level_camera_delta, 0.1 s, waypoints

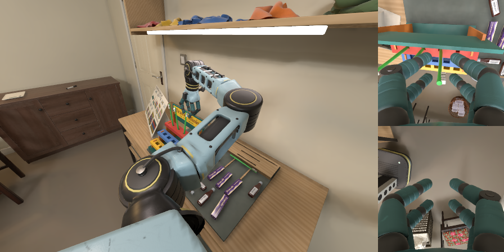R 472 330 -478, 2 100 -1, 58 -2 -81, 24, tips 19 -20 131, 19 20 131, -19 20 131, -19 -20 131. L 1 339 628, -10 99 13, 65 16 -74, 26, tips 18 21 131, 19 -21 131, -19 -21 131, -19 21 131. Base. Head 70 34. Camera 646, 0 56 83, 100 0 0

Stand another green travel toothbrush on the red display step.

R499500500500501501501i500500500m500500500r500498500 L500500500500500500490t500495500i500505500m500505500r500496500 B500500499 E497500
